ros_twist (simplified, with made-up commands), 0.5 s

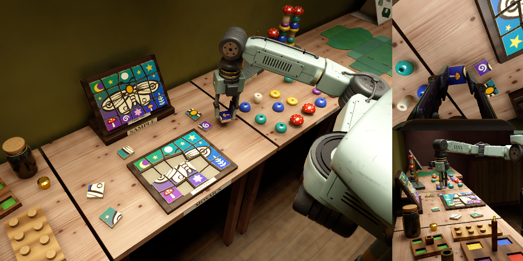R 661 -197 743, 1 -1 -100, 54 84 0, 37. Base. Camera 151 433 1418, 52 -51 -69, -68 -73 3

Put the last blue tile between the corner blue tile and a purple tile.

twist: {linear: {x: -0.128, y: 0.193, z: 0.014}, angular: {x: 0.00, y: 0.01, z: -1.10}}
gripper: {position: 0.031}
cmd_vel: {linear: {x: 0.000, y: 0.000}, angular: {z: 0.000}}
